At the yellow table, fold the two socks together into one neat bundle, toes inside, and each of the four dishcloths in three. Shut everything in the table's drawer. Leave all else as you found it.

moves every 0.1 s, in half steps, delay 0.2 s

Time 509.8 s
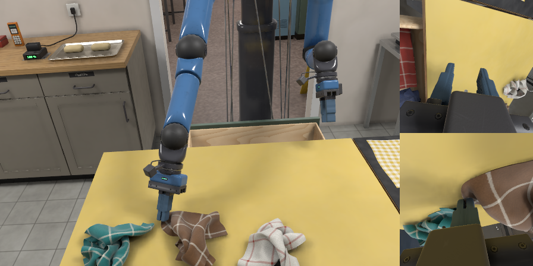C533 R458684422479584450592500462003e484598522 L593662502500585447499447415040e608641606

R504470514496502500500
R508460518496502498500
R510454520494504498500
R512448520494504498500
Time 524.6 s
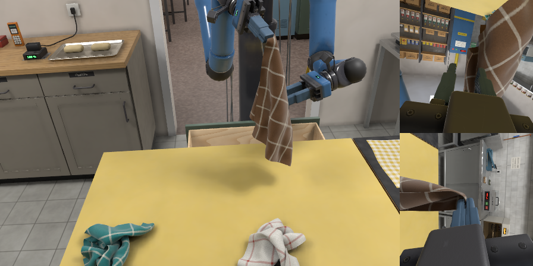C533 R536575467542540419518409464003e506625546 L549628485405521476525500403034e606639576

L472510492500500500496
L472508492
L472506494
L472506492
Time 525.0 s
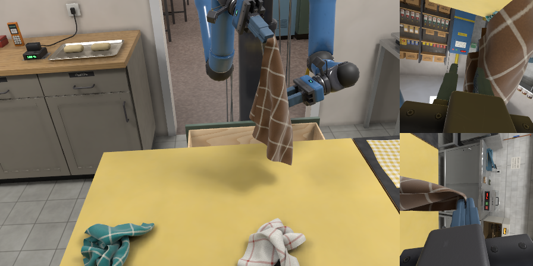C533 R535575467542540419518409464003e506625546 L543631483405521476525500403029e604639574

L472506494
L478504496
L484502496
hold
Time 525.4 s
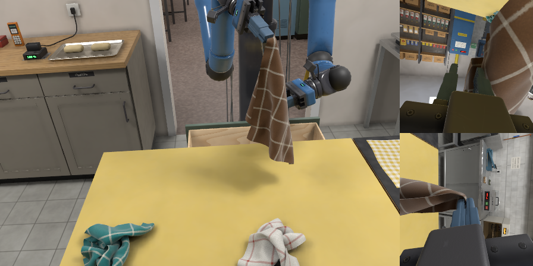C533 R535575467542540419518409464003e506625546 L537632482405521476525500403029e603638573

hold
hold
hold
hold
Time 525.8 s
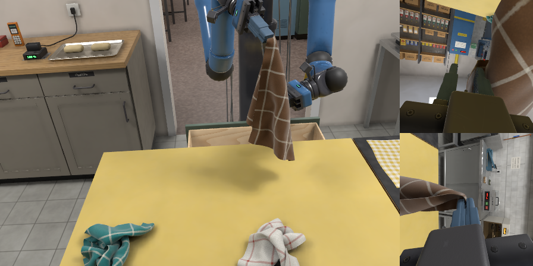C533 R535575467542540419518409464003e506625546 L535632481405521476525500403029e602638572

hold
L500500502500500500494
hold
hold
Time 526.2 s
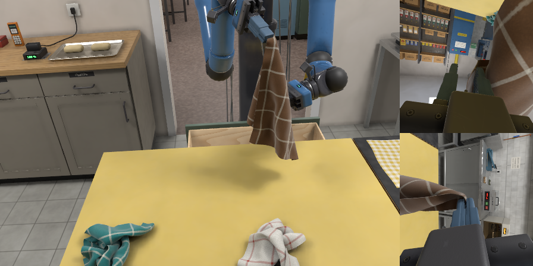C533 R535575467542540419518409464003e506625546 L535632481405521476525500403029e603638572

hold
L500498500500500500490
hold
L500500500500500500494
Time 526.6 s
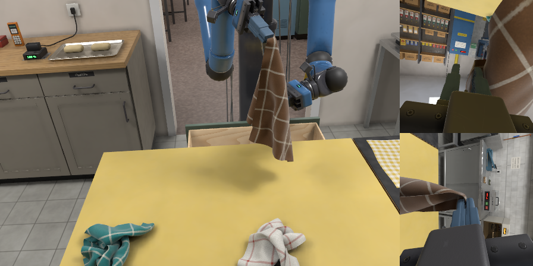C533 R535575467542540419518409464003e506625546 L535632481405521476525500403023e603638573

hold
L500500500500500500495
hold
hold
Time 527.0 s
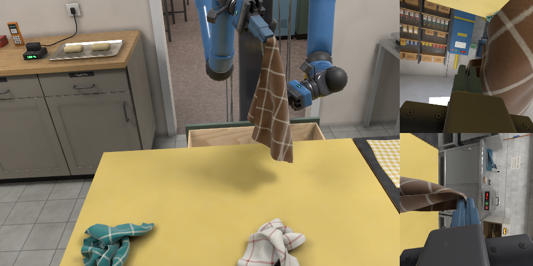C533 R535575467542540419518409464003e506625546 L535632481405521476525500403004e603638573

hold
hold
hold
hold
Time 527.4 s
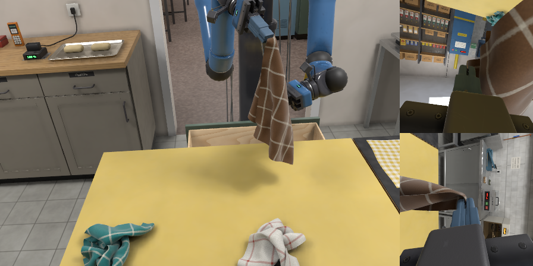C533 R535575467542540419518409464003e506625546 L535632481405521476525500403002e603638573

hold
hold
R500502500502502500500 L508494498496498494500
R498504498502504500500 L518486496494496488500
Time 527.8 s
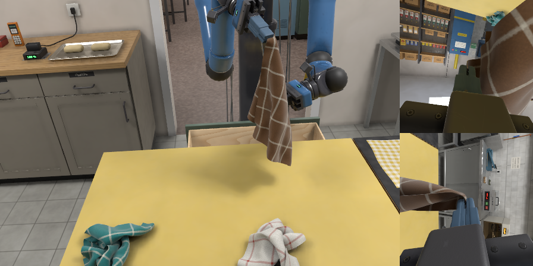C533 R535575467542540419518409464003e506625546 L535632481405521476525500403002e603638573

R496504496502506500500 L530480494490492480500
R494506494504508502500 L536478492488492476500
R494508494504510502500 L536476490488492474500
R494510494504510500500 L536474488488492474500
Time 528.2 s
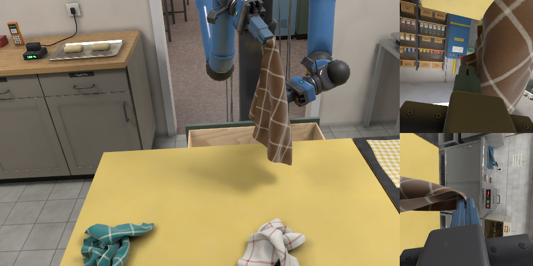C533 R535576466540542418517409462003e507625546 L539630480408529471528493404002e603638572

R494510494504510500500 L536474488488492474500
R494510494504510502500 L536476488488490474500
R496510494504510502500 L536474486488490472500
R496508494504510500500 L536474486488492472500
